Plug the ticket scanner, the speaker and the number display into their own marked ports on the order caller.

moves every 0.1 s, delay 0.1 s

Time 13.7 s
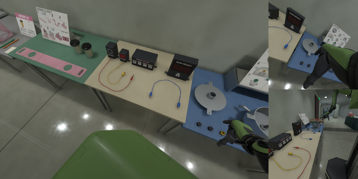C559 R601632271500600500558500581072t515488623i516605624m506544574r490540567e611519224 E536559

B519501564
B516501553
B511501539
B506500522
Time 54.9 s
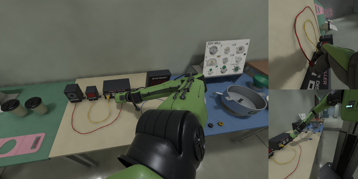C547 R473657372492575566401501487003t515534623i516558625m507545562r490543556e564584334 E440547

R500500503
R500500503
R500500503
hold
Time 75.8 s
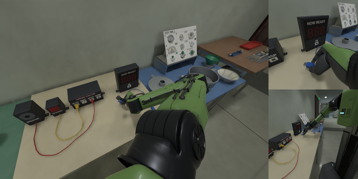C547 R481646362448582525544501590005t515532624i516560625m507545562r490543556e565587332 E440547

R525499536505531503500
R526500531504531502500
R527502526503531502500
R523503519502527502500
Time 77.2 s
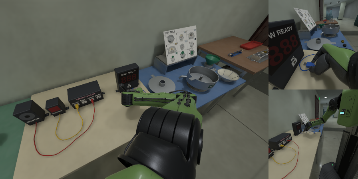C547 R497647379472578557589499545005t515532624i516560625m507545562r490543556e559604326 E440547

R500500500
hold
R499500501
R496500507500501500500
R493500514499502499500
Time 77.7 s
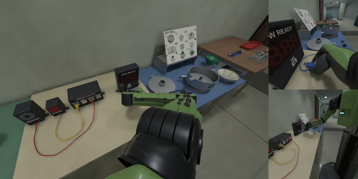C547 R497647380472578557589499545005t515532624i516560625m507545562r490543556e558605326 E440547

R490500519
R490500520499501500500
R492499515
R496499508
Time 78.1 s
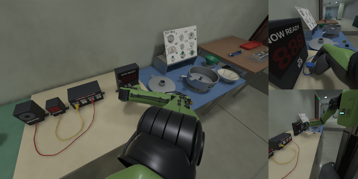C547 R493647388474579556590499543005t515532624i516560625m507545562r490543556e552609327 E440547

R498499503
R500500501
hold
hold
R499499501500499499500
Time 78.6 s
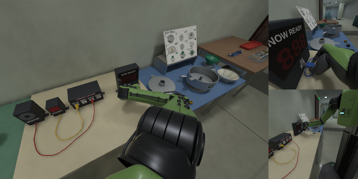C547 R493647389474579556590499543005t515532624i516560625m507545562r490543556e551609327 E440547

R499499502
R498499503500499499500
R498500503
R498500503
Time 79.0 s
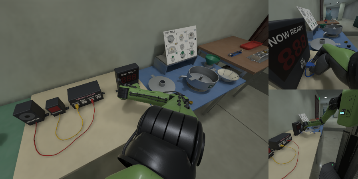C547 R492647390474579555589499545005t515532624i516560625m507545562r490543556e551609327 E440547

R498500503500500500500
R498500503
R498500503
hold
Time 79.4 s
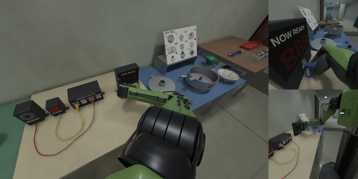C547 R492647391474579555589499545005t515533624i516560625m507545562r490543556e550609328 E440547

hold
hold
R497500503498501499500t503522492i504477490m500500501r500500501
R495500505496501497500t505533485i507467482
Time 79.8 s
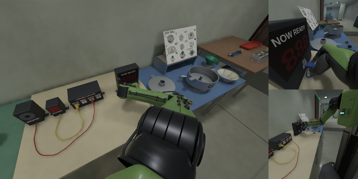C547 R491647391475580554590499544005t514533624i517560625m507545562r490543556e549610328 E440547

R494500506t505534484i506465481
R494499507498500499500i503464479
R494500507t507533484i506465480r500500499
R494500507499501500500t509533484i507465481
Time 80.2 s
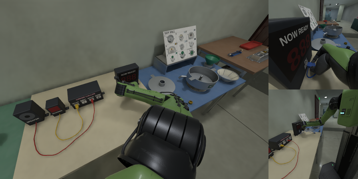C547 R490647393478583552590498543003t512534623i516560625m507545563r490543556e545612328 E440547

R494500508
R493500509499500500500
R492500510499500501500t508533484
R491501510499500501500
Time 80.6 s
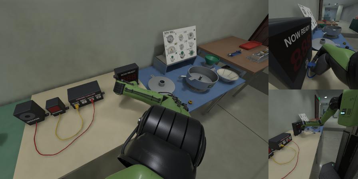C547 R489647394479584550591498541003t510536623i515561625m507545563r490543555e542613329 E440547

R492501510
R494501509
hold
hold
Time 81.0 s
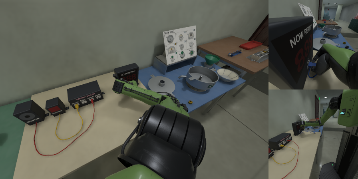C547 R488647395479584550591499541002t509536622i515562626m507545563r490543555e540613329 E440547

R498501503502497501500
R501501500503496501500
R502501499505496502500
R502501498505497504500
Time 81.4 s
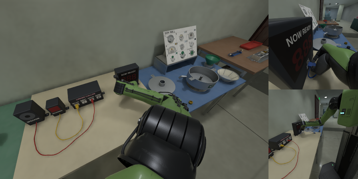C547 R490647393475581553590499544003t511535623i516561626m507545563r490543555e545611328 E440547

R502501498
hold
Rt506533484
hold
Rt504526489i504472487
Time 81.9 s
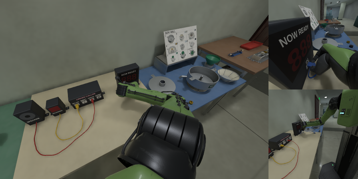C547 R490647393474580554590499545003t511535623i516561626m507545563r490543555e548610328 E440547

R500500500t502509497i501490497
R500500501t501499500i500501500
Rt500498500i499502500
R500499500t501497500i500503500
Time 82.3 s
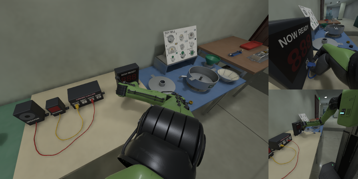C547 R490647393474580554590499545006t511533623i516562626m507545563r490543555e548610328 E440547

R503493493501500499500t501497500i500504500
R506486485502501498500t502487501i499511500m500499505r500498505
R508484482502501497500t503487501i499511500m499500506r500499505
R507486484502501497500t502490501m499500506r500500507
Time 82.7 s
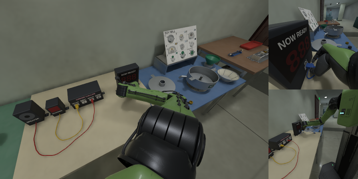C547 R492643389476579556590496544021t513522624i516572626m507544567r490541559e550608328 E440547

R504492491t502496500m499500506r500499506
Rm500499505
Rm500499504r500499503
R500500500
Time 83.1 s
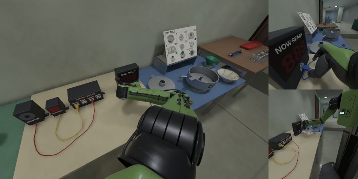C547 R493641386477579557590494543026t515519624i515576626m506544574r490541565e552607329 E440547

Rr500500501
R500497499
R500492500e500492500
R500486500e500486500
R500481500e500480500
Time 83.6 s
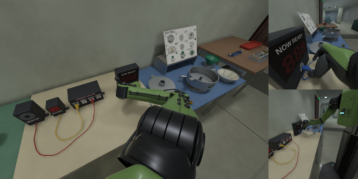C547 R493640386477579557590494543026t515519624i515576626m506544574r490540566e551605329 E440547

R500477499e500479500
R500472500e500476501
R500472500e500475502
R500473500e500476501
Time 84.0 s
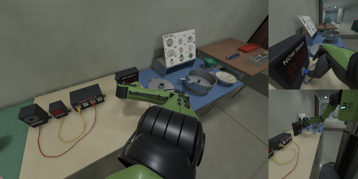C547 R493639386478579557590494543026t515519624i515576626m506544574r490540566e551606329 E440547

R501476500e500477500
R501475500e500476501
R501476500e500476500
R500476500e500477500
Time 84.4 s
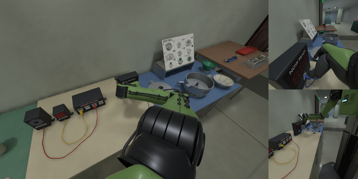C547 R493639386478579558590494543026t515519624i515576626m506544574r490540566e551606329 E440547

R500477500e500477500
R500475500e500476501
R501475500e500476500
R501475500e500476501
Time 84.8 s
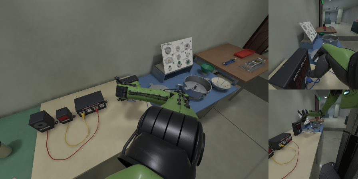C547 R493639386478579557590494543026t515519624i515576626m506544574r490540566e551605329 E440547

R501476500e500477500
R500476500e500477500
R500476500e500477500
R500476500e500477500
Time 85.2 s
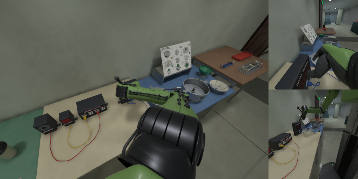C547 R493639386478579557590494543026t515519624i515576626m506544574r490540566e551605329 E440547

R501477500e500477500
R501480500e501478499
R500485500e501481498
R500490500e500489499
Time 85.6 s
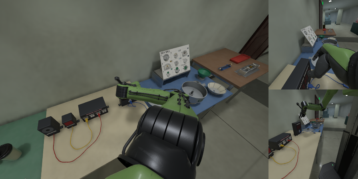C547 R493641387477579557590494543026t515519624i515576626m506544574r490540566e552607329 E440547

hold
hold
R501502499
R506510496497502498500
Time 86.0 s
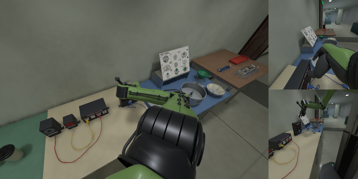C547 R493641386477579557590494543026t515519624i515576626m506544574r490540566e552607329 E440547

R513521492493505494500
R519533488489507491500
R522540485486507489500
R524544482484507488500
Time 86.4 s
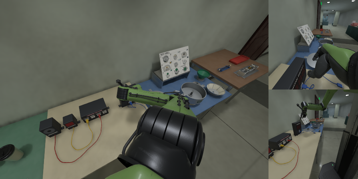C547 R500651383488587549592491538026t515519624i515576626m506544574r490540566e550613324 E440547

R525544481483506487500
R525544481481505487500
R524543481480503487500
R524543479479502487500
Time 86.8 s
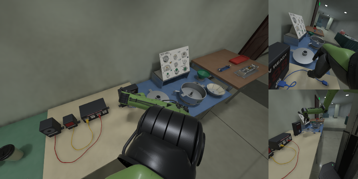C547 R512672373511597522592482534026t515519624i515576626m506544574r490540566e547620317 E440547

R524542479478502487500
R523541480475501487500
R521538481473500488500
R517533486471500490500
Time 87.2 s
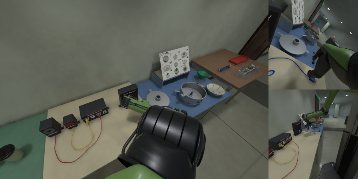C547 R523689363529595487589478540026t515519624i515576626m506544574r490540566e540626313 E440547

R513527491471500492500
R508519494470499494500
R505513493471499497500
R502507493476499499500
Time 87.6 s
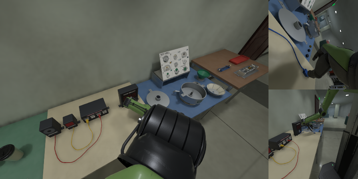C547 R527697359537581454587487547026t515519624i515576626m506544574r490540566e525627317 E440547

R501504494483500500500
R500501496491500500500
hold
hold
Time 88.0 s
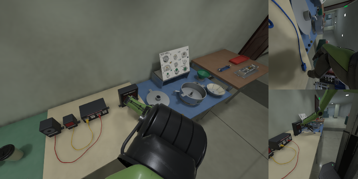C547 R527698356538569438587497549026t515519624i515576626m506544574r490540566e519626320 E440547

hold
R504507503500505500500t500504500i499494499
R508513505499509500500
R508513501498512501500t500504500i500494500
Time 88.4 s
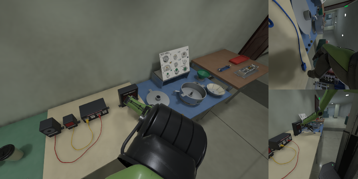C547 R528700357535569436589497545023t515520624i515573625m506544574r490540566e514624323 E440547

R507511494499511501500t500504500
R506513488501509502500t500501500i500499500
R505515485503506502500t500506499i500494499m500500499r500500499
R502513489504503502500t500501500i500498500m500500501r500499500
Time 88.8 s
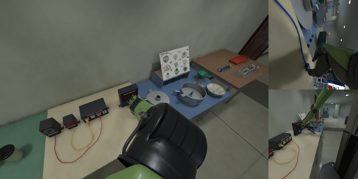C547 R531707353523569431595500531017t515524624i515569625m506543574r490540566e502617329 E440547

R501509495503501501500t501505499i501493499m500500499r500500499
Rt500499501i500502501m500500501r500500501
R501501500501500500500
hold
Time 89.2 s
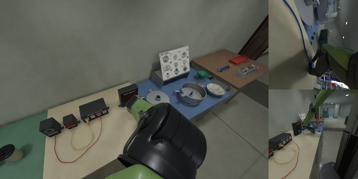C547 R531709352521571433595500530013t515527624i516566625m506543574r490540566e501617329 E440547

Ri499503500
Rt500504500i500495500
Rt500506500i500494500
R500499500499500500500
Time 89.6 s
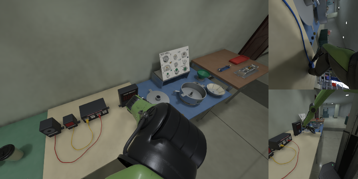C547 R531709352521571433595500530011t514528625i515565626m506543574r490540566e501616329 E440547

Rt501505500i501492500
Rt500505500i501493500
Rt500501499i500497499
Rt501507498i501493497m500500499r500500499
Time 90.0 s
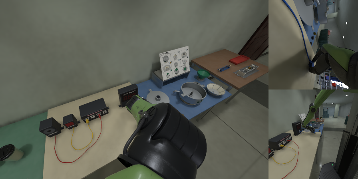C547 R531709352521571433595500530006t515531625i516561627m506543574r490540566e501616329 E440547

Rt501513496i502488495m500500497r500500497
Rt502516495i503486495
Ri502487495m500500497r500500497
Ri502486495m500500497r500500497
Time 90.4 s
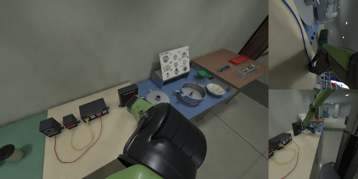C547 R531709352521571433595500530005t515532624i516560625m506544571r490540563e501616329 E440547

R500498500m500500497
R501488502497502498500m500500497r500500497
R503477507494502497500
R510475522494495499500m500500497r500501497
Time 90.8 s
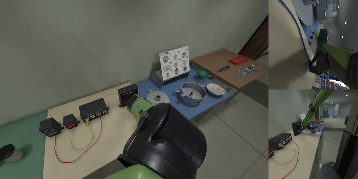C547 R532703354522567429596499529005t515532624i516560625m506544568r490540560e501615331 E440547

R516479534497486501500
R518482539499479503500
R515484536500475504500m500500497r500501498
R511485531500472505500
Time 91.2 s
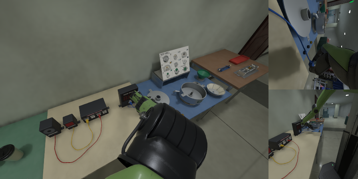C547 R538696368537567436585503552005t515532624i516560625m506544566r490542558e517619328 E440547

R508486526500470504500
R505487523500470504500m500501498r500501499
R503489521500471504500
R501490519500471504500
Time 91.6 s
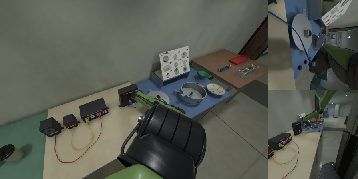C547 R542691379557569456556507583005t515532624i516560625m506545563r490543556e535620324 E440547

R498492517500470503500
R495493516500470503500
R493495514499471503500
R490497512499471504500
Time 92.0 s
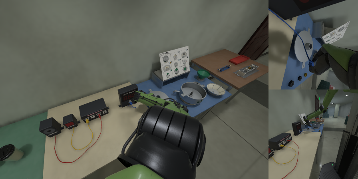C547 R541688387568572482516509598005t515532624i516560625m506545562r490543556e548616322 E440547

R488498510499471504500
R485500507499471504500
R482501503498471504500
R479504498497471504500
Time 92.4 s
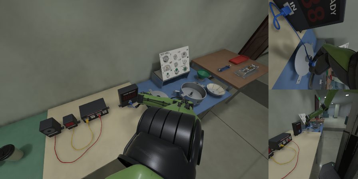C547 R535687391565575509473511596005t515532624i516560625m506545562r490543556e558610321 E440547

R477506493496471503500
R476508488495470503500
R476509484495470503500
R475510480495471503500
